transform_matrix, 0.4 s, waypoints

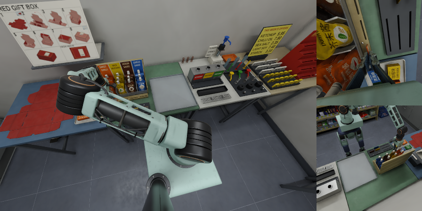R 513 384 67, 5 0 -100, -100 -1 -5, 3. Base. Camera -15 121 757, 49 -10 -87, -20 -98 0
matrix: 0.008 -0.999 0.050 0.513 -1.000 -0.008 -0.001 0.384 0.001 -0.050 -0.999 0.067; gripper: 0.003
base: 0.000 0.000 0.000

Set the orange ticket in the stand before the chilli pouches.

matrix: 0.008 -0.999 0.051 0.513 -1.000 -0.008 0.000 0.384 0.000 -0.051 -0.999 0.061; gripper: 0.000
